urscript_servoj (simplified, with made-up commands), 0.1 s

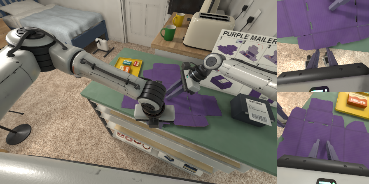R joints 71 38 -82 80 100 -65 -57, 523 -105 19, -1 48 -88, 100 4 1, 29. L joints 89 12 -106 113 74 -68 105, 339 -42 23, 11 -15 -98, 0 -99 15, 31. Torso joints 403. Base. Head 8 52. Camera 141 10 505, 61 8 -79, 13 -99 0
right: servoj([1.2346, 0.6562, -1.4372, 1.3929, 1.7381, -1.1406, -0.9997])
right: rq_move(197)
left: servoj([1.5466, 0.2012, -1.8516, 1.9686, 1.2915, -1.1950, 1.8401])
left: rq_move(194)
set_torso([0.403])
set_base([0.000, 0.000, 0.0000])
set_head([0.1313, 0.9078])

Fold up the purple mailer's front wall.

right: servoj([1.2161, 0.6463, -1.4520, 1.3795, 1.7250, -1.1316, -1.0085])
right: rq_move(196)
left: servoj([1.5748, 0.1637, -1.8580, 1.9804, 1.2399, -1.2422, 1.9127])
left: rq_move(195)
set_base([0.000, 0.000, 0.0002])
